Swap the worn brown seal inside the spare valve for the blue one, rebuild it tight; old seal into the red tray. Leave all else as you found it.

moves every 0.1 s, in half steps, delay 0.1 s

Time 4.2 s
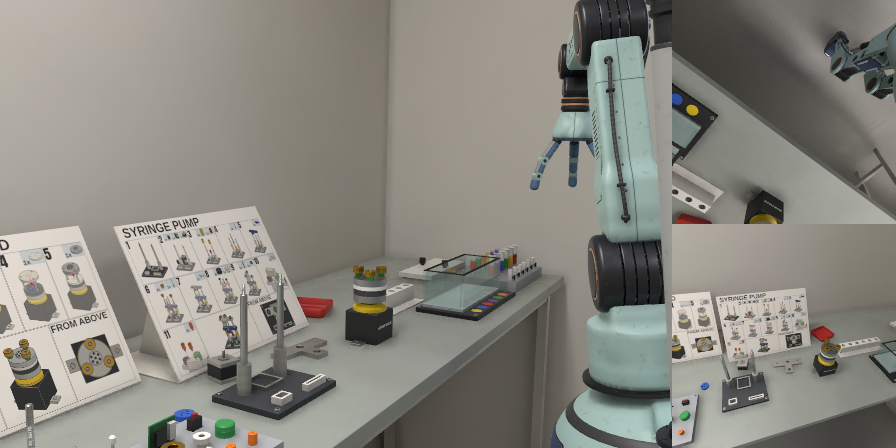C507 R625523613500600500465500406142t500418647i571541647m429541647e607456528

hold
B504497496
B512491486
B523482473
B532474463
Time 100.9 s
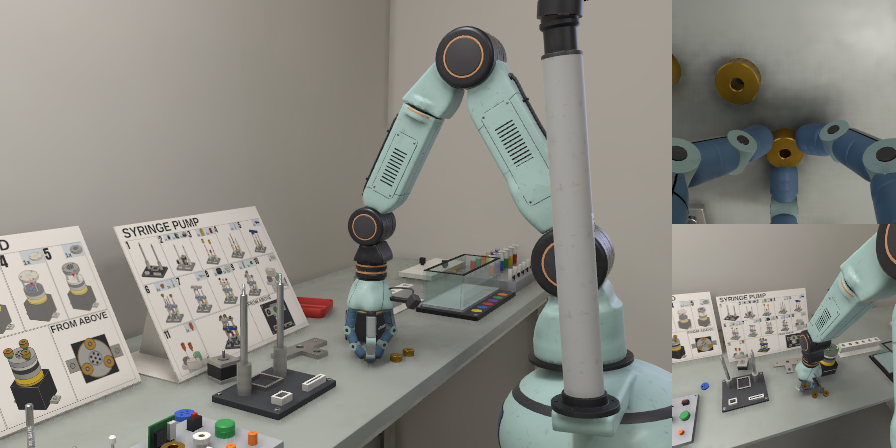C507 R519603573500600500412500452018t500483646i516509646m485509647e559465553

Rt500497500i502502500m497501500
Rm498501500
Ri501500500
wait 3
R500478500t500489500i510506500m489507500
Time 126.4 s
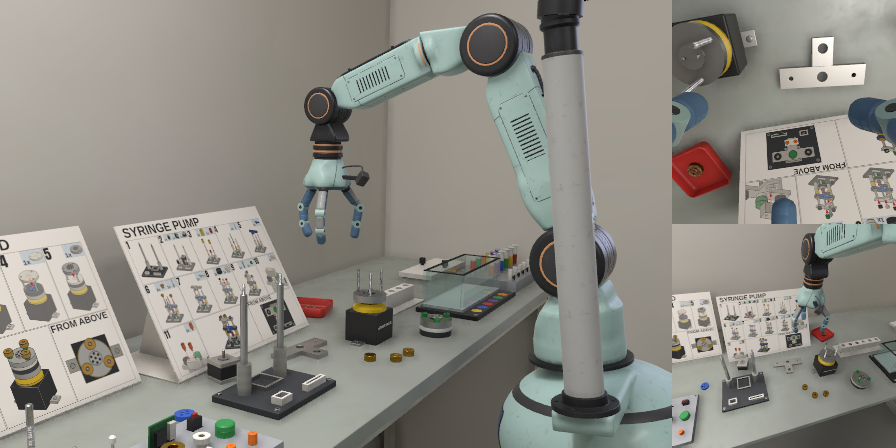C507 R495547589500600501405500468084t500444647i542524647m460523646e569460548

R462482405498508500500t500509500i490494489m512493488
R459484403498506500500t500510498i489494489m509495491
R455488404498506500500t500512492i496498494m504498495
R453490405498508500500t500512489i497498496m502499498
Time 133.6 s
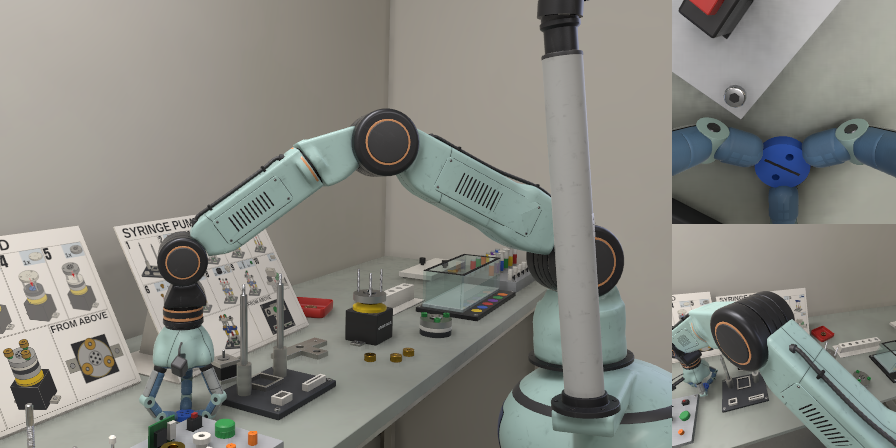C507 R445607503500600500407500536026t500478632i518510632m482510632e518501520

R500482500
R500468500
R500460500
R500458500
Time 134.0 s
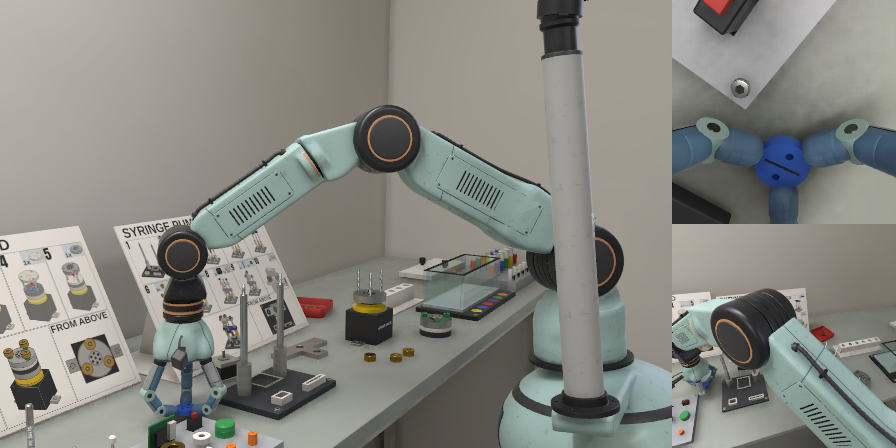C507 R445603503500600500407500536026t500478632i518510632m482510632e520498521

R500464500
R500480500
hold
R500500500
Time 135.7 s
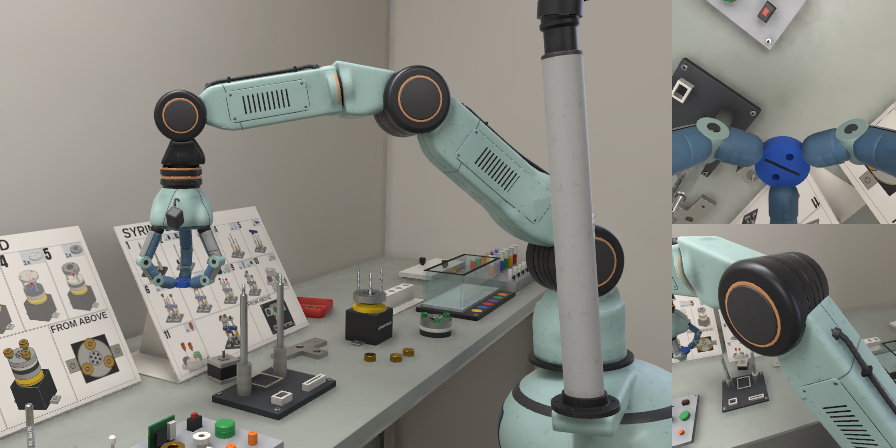C507 R446550504500600500408500540026t500478632i518510632m482510632e532483523

R550456568t500504498i495496497m505496497
R559480580500504498500
R562494583
R562500583501502498500
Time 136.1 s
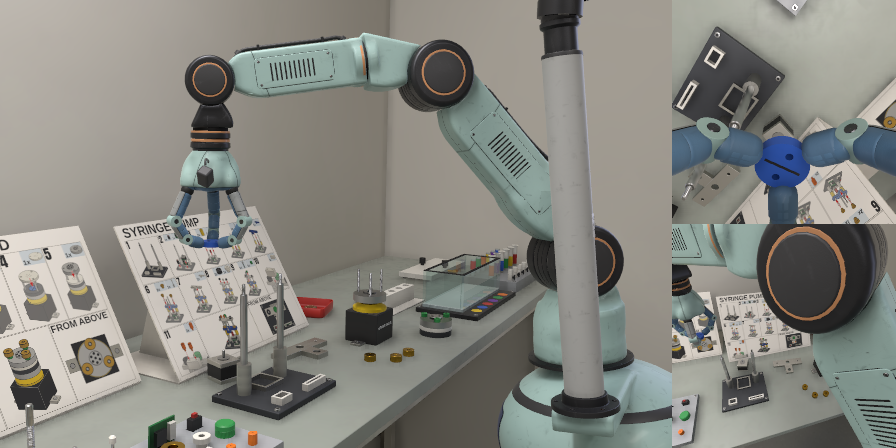C507 R457542519500600500409500542026t500478632i518509632m482510632e545471531

R562500583502504500500
R563500585
R562502583500502498500
R562504583500502498500
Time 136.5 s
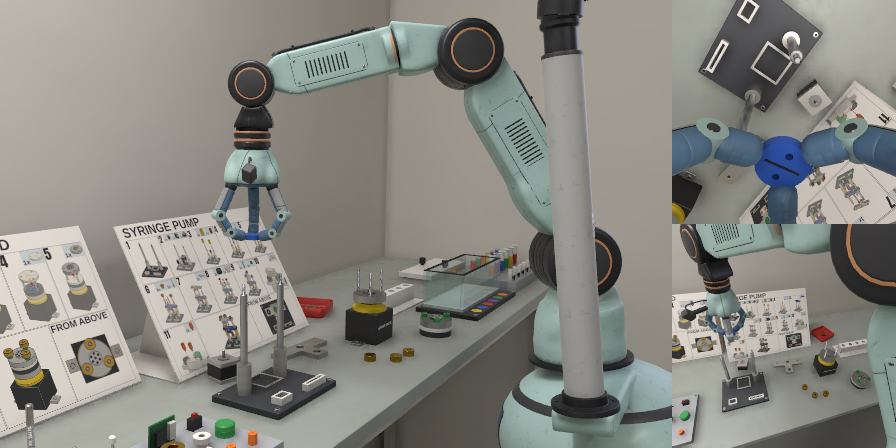C507 R470542537500600500410500544026t500478632i518509632m482510632e558463538

R560506584501504498500
R560508584
R561512586502502500500
R558514584502502500500
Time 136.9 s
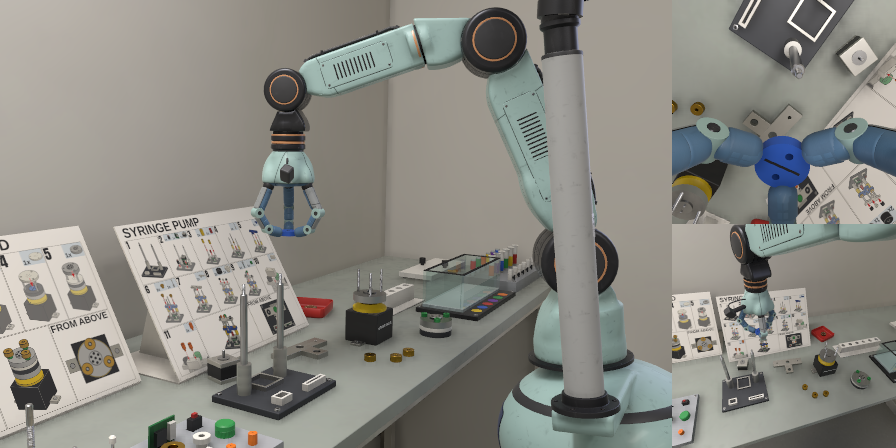C507 R483544556500600499411500546026t500478632i518509632m482510632e568459542

R560516584502504500500
R560518584
R558520584501502498500
R558522584501504498500
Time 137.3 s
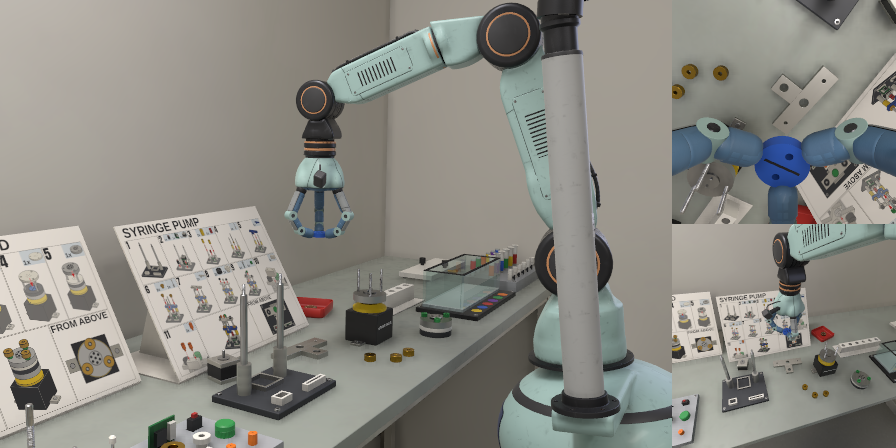C507 R497547575500600500412500548026t500478632i518509632m482510632e574458544

R558524582
R558524582502502500500
R558524582502504500500
R556526583
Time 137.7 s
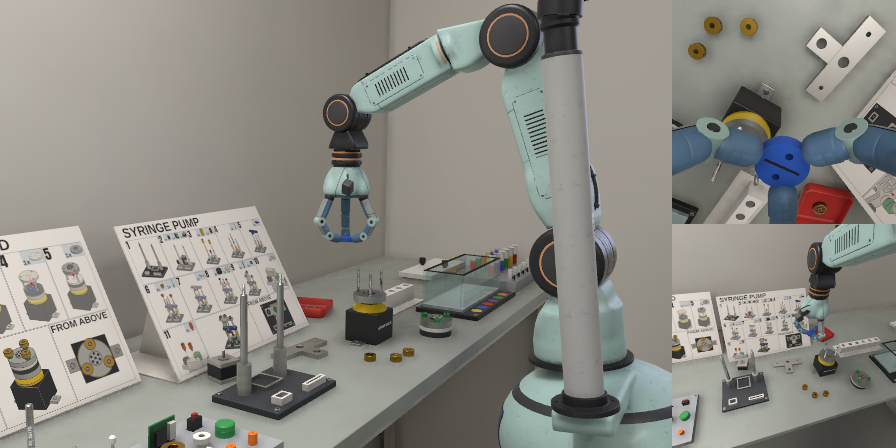C507 R509552593500600500413500550026t500478632i518509632m482510632e576458547

R553528579
R539536556501502498500
R519540528
R506526509502502500500
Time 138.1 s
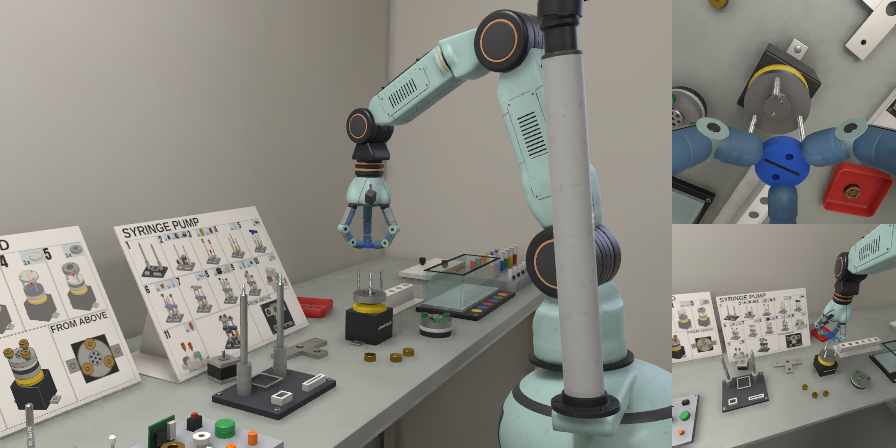C507 R519560607501600499414501551026t500478632i518509632m482510632e574459552

R500510502
hold
R500500500
hold
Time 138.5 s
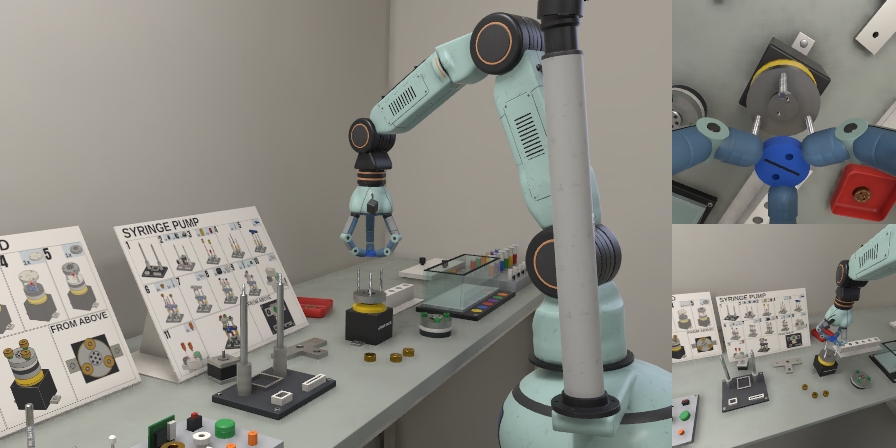C507 R519562608500600500414500552026t500478632i518509632m482510632e574459553

hold
R500524500500502500500
R500548500500506500500
R499560502
R498562500
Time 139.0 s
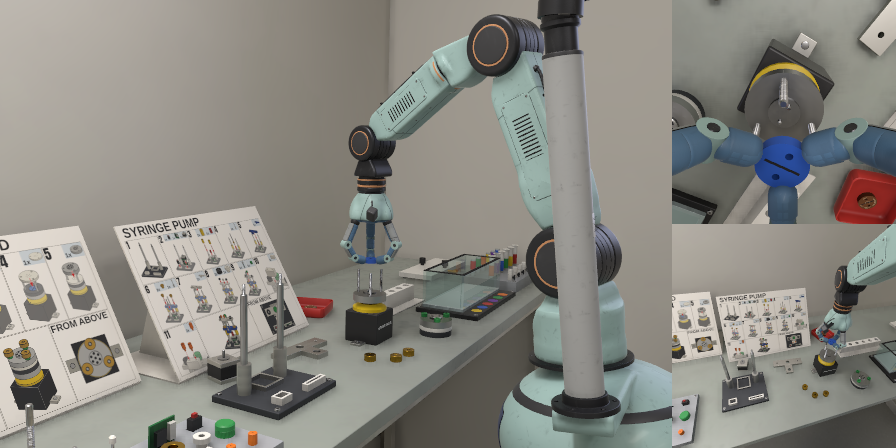C507 R519569608501600500416500554026t500478632i518509632m482510632e571461556

R500552500
R500536500
R500518500
hold
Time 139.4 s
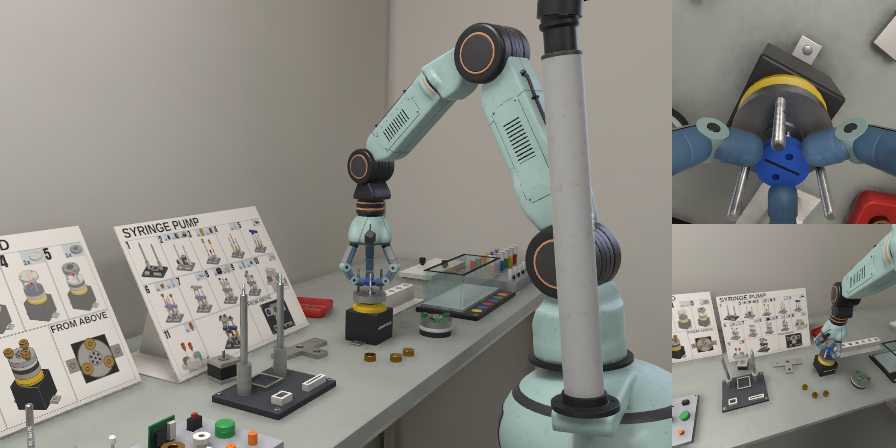C507 R519579608501600500416501554026t500478632i518509632m482510632e568463559

hold
hold
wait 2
R502502500499500502500
R502504500
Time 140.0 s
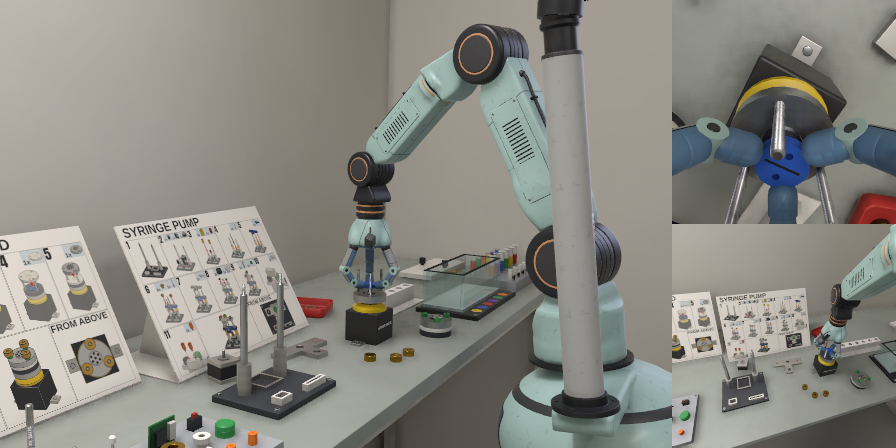C507 R519579608500600500416500554026t500478632i518509632m482510632e568463559

R500508500
R500512500
R500512500
R500510500
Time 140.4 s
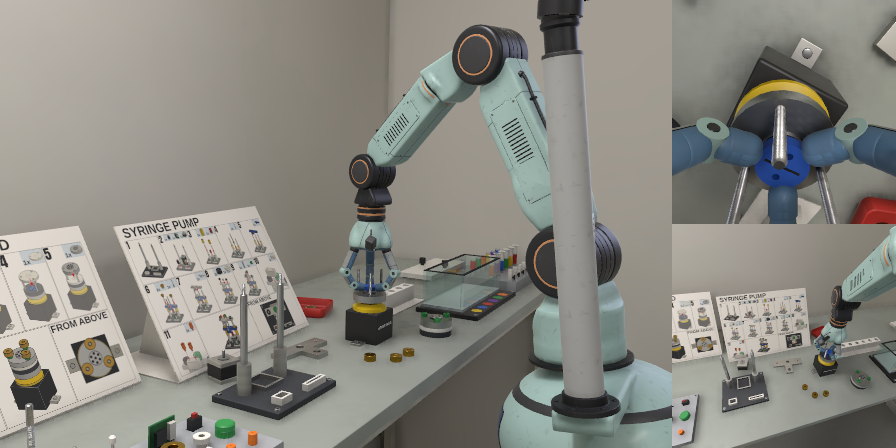C507 R519581608499600500416500554026t500478632i518509632m482510632e567464560

R500506500t500504497i494497497m505495497
R500500500
hold
hold
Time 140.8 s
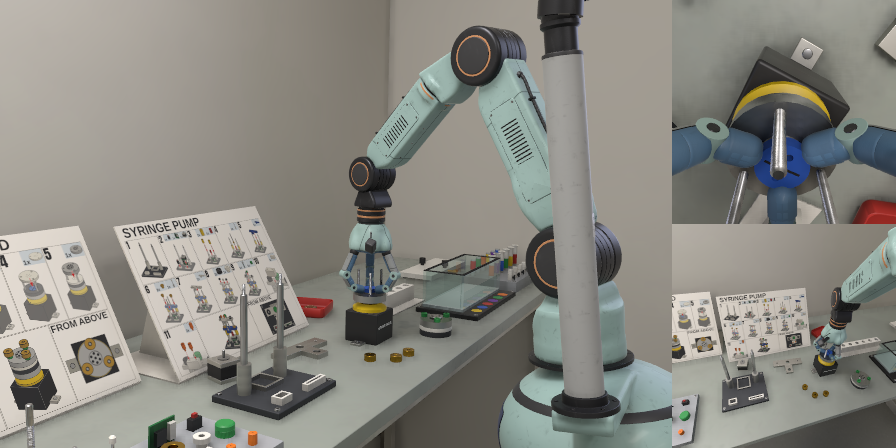C507 R519581608499600500416500554026t500478631i518509632m481509632e567464560

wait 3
Ri496497498m505497498
Rt500502499i498499499m502498499
Rt500499500i501500500m499500500
Rt500497500i502501500m498501500
Rt500496500i503502500m497502500
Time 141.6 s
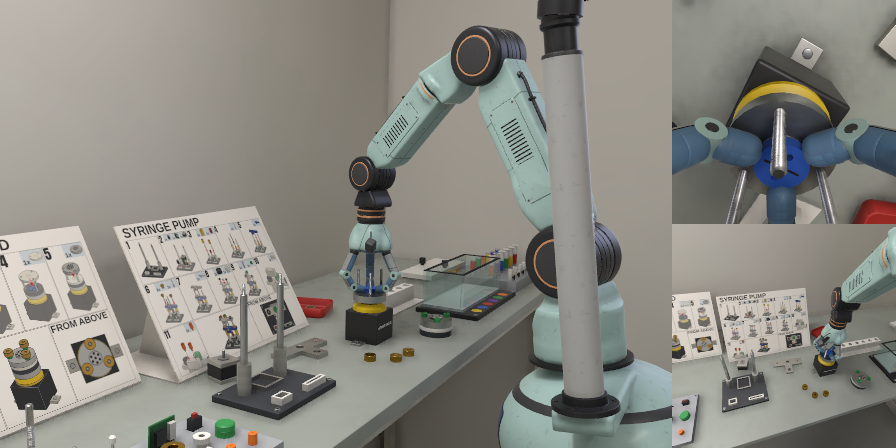C507 R519581608499600500416500554029t500476632i519510632m480510632e567464560

hold
Rt500499500i503502500m498502500
hold
Rt500500501m499502501
Ri501501501
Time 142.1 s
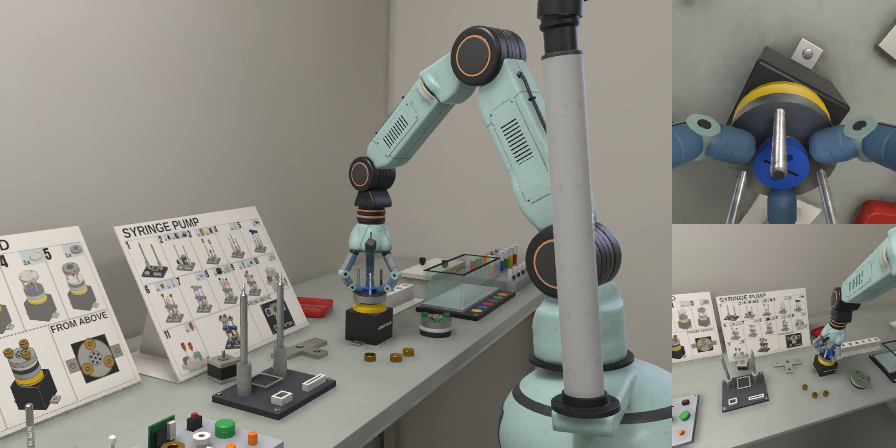C507 R519581608499600500416500554037t500473632i523513632m477513633e567464560

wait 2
R502476500
R502448500
R500426500
R500418500
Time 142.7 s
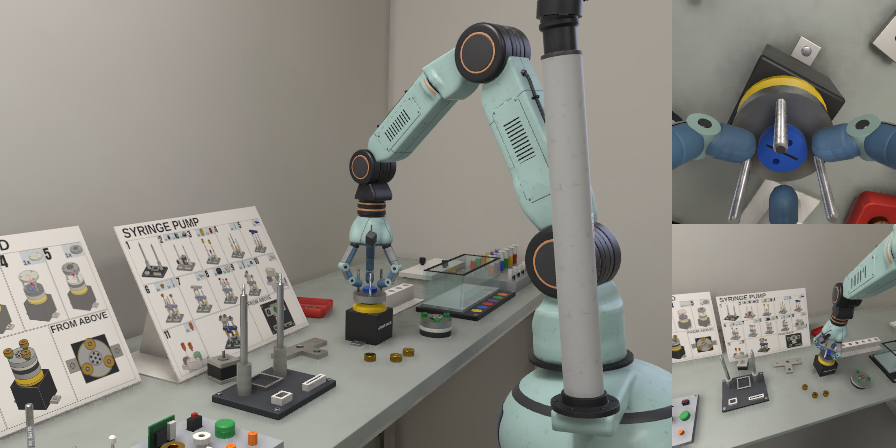C507 R520574608499600500416500554037t500473632i523513633m477513633e571461556

R500426500
R500442500
R500466500
hold
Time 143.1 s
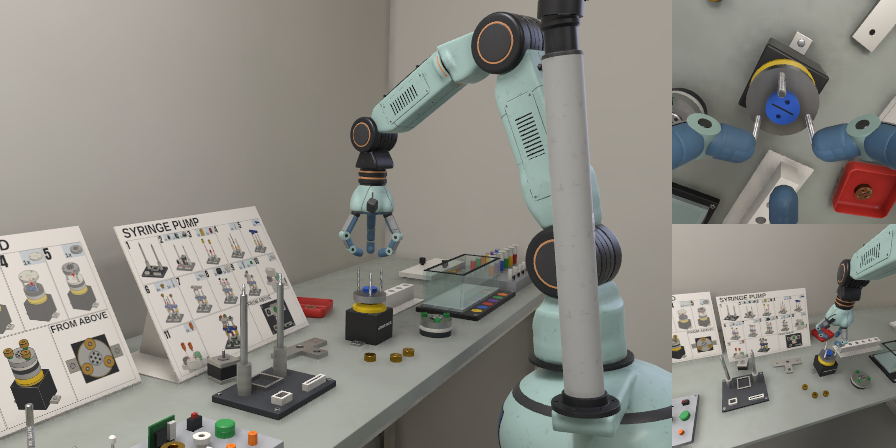C507 R520559608499600500416499554037t500473632i523513633m477513633e575459552

hold
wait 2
Ri500501500
Rt500493506i506504506m494504506
Rt500480513i520512514m479512514
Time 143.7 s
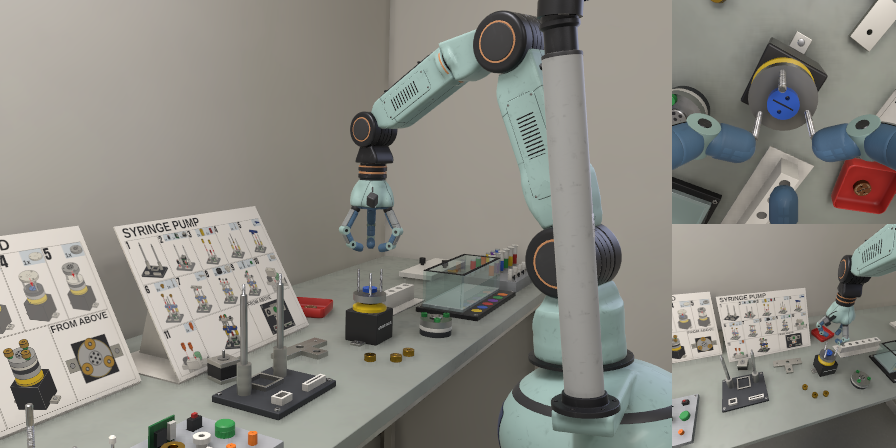C507 R520559608499600500416500554038t500473633i523513633m477513633e575459552

Rt500460515i532519514m468519514
Rt500458509i537521508m463521508
Rt500468501i529517501m471517501
Rt500482498i517510498m483510498
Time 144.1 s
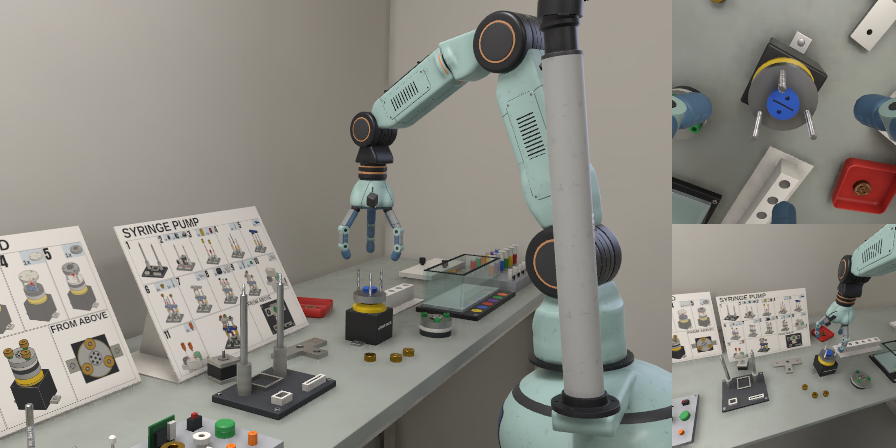C507 R520559608499600500416500554123t500430649i560535649m440534649e575459552

Rt500492498i507504498
hold
R502500501t500505499i496497499m505497499
R518500506500494500500t500513500i490494500m510494500
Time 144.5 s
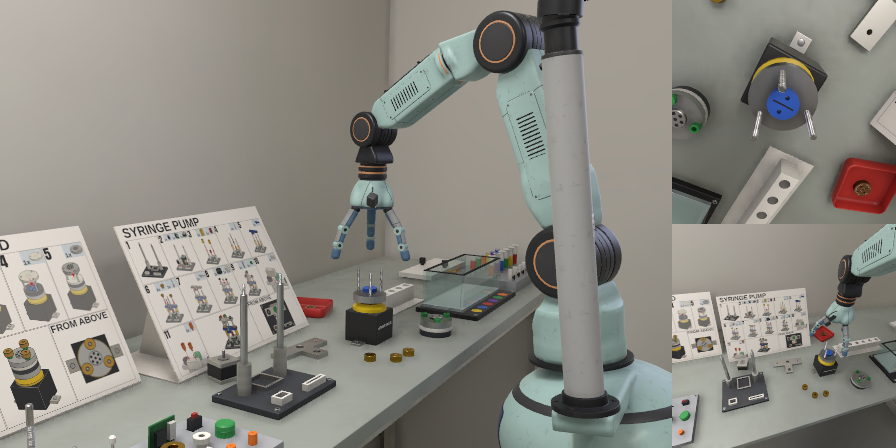C507 R520559608499600500416500554142t500418647i571541647m429541647e575459552

R540500513500488498500t500512500i490494500
R565500519501484498500t500510500i490495500m509495500
R583500525502480500500t500506499i491495499m509495499
R591500525500476500500t500504500i491495500m509495500
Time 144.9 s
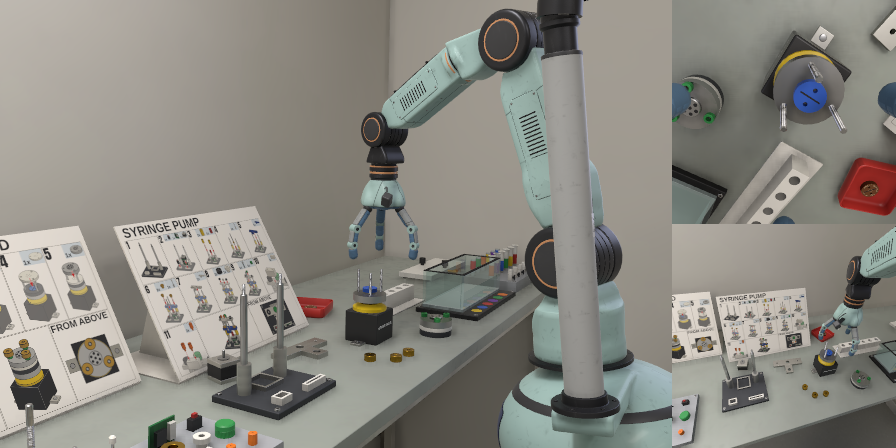C507 R530559611500600500411500545118t500433647i558534647m442534647e580457550

R591502525500476498500t500505500i490494500m509495500
R589510525500474498500t500507500i496497500m509495500
R583526525500472498500t500508500i496497500m503498500
R563554519501470498500t500508500i496498500m504498500
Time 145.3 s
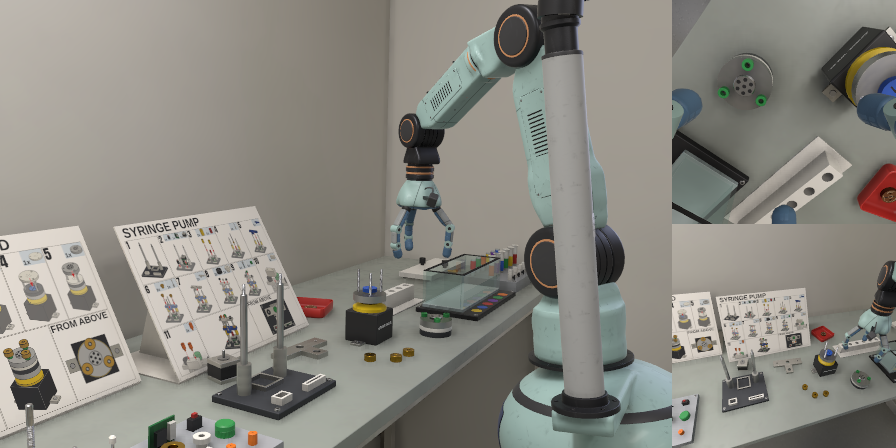C507 R550560617499600499404500527098t500440647i549528647m453527647e584456549

R538578511501470498500t500498500m503498500
R516590506500474500500t500503500i490494499m511494499
R502590501500478500500i499499500m501500500
R500574500502486500500t500505500m498501500
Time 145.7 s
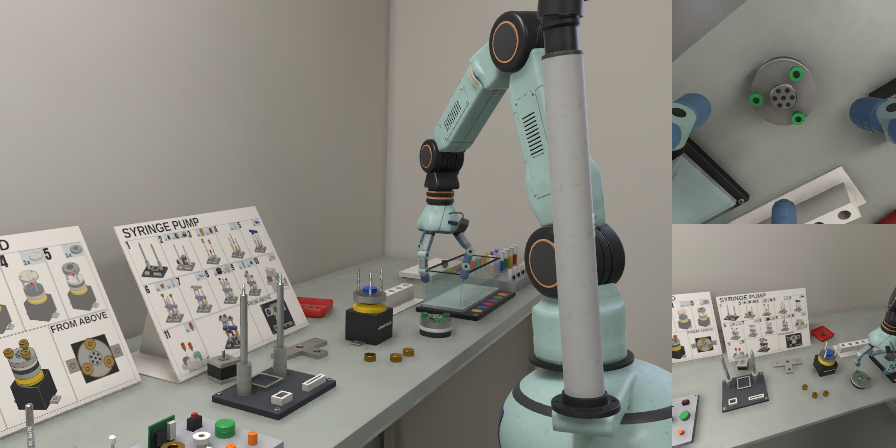C507 R557577619499600499400499507085t500444647i542524646m459524647e580459559

R500552500502494500500
R500528500
R500508498i501501500
hold
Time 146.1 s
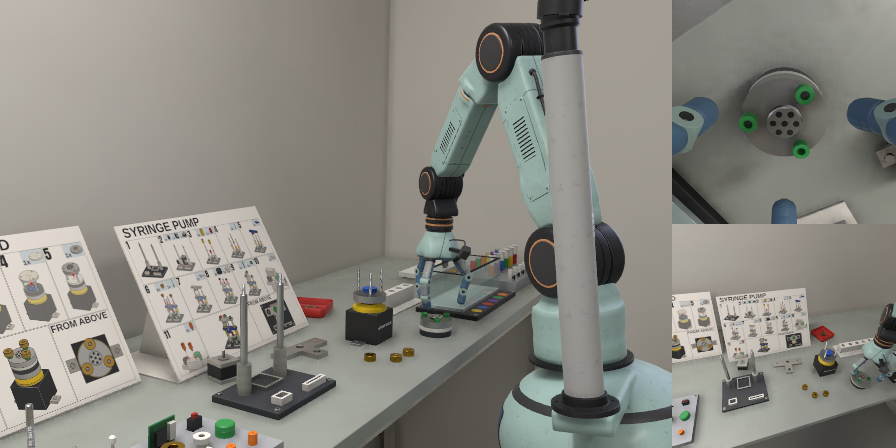C507 R557587619500600500400500502087t500448647i544525647m455526647e578461563

hold
R500520500
R500544500
R500556500
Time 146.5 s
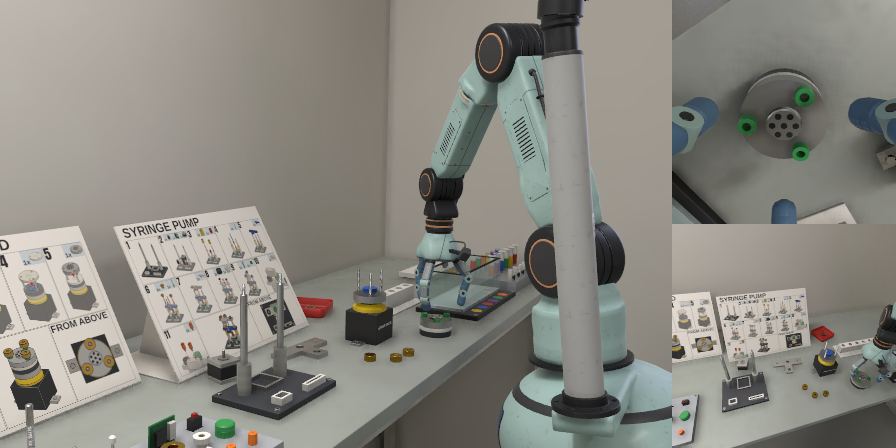C507 R557590619500600500400500502088t500448647i545526647m455526647e577463566

R500558500
R500548500
R500534500
R500516500
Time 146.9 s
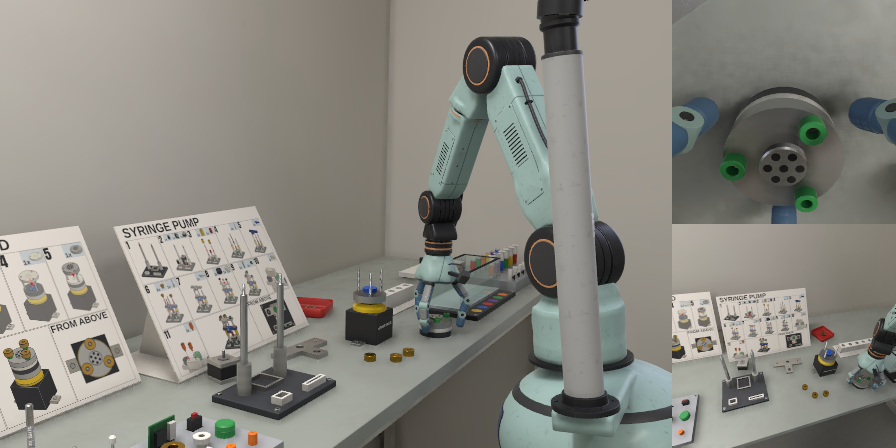C507 R557601619500600500400500502088t500448647i545526647m455526647e574467573

hold
R500500500
Rt500506500i495497500m505497500
Rt500512500i490494500m510494500
Rt500512500i490494500m510494500
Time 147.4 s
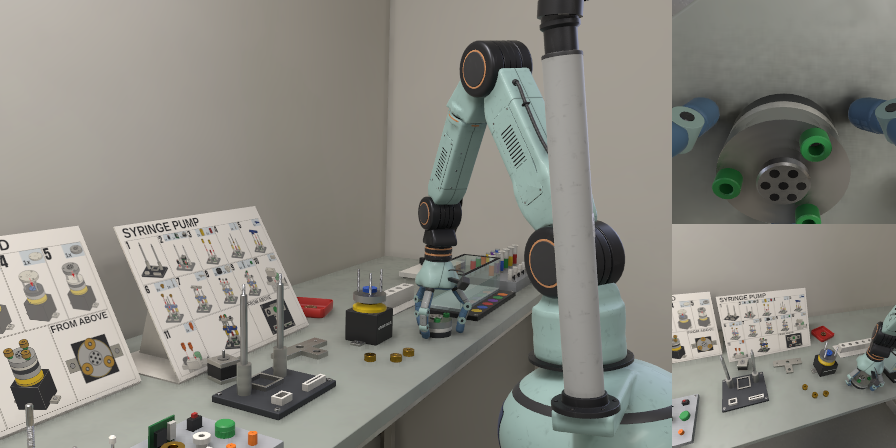C507 R557603619500600500400500502082t500451647i543525647m457525647e573467573

Rt500503499i496498499m504498499
Rt500508498i490494498m510494498
Rt500514496i483490495m517490495
Rt500516496i480488494m520488494
Ri481489494
